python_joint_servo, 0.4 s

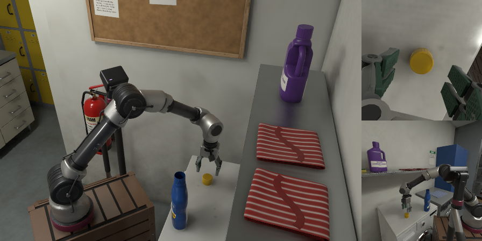R joints -87 38 86 0 57 -49, 362 543 91, 0 -1 -100, -69 -72 0, 78. Camera 1272 -117 1121, -72 40 -56, 48 88 1
arm.servo_j([-1.520, 0.658, 1.493, -0.003, 0.995, -0.852])
arm.gripper.move(0.078)

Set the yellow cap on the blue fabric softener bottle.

arm.servo_j([-1.518, 0.665, 1.501, -0.001, 0.974, -0.863])
